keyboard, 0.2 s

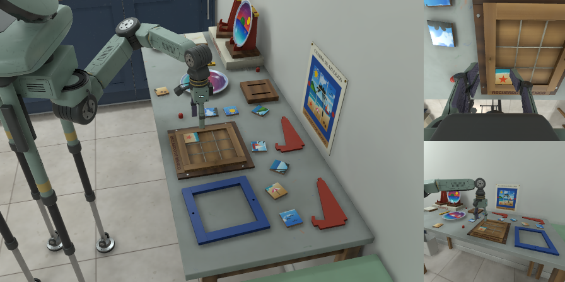R -47 879 1174, 0 100 0, 22 0 -97, 63. Base. Camera 959, 0 64 77, 100 0 0

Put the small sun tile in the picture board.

> d29 r4 w35
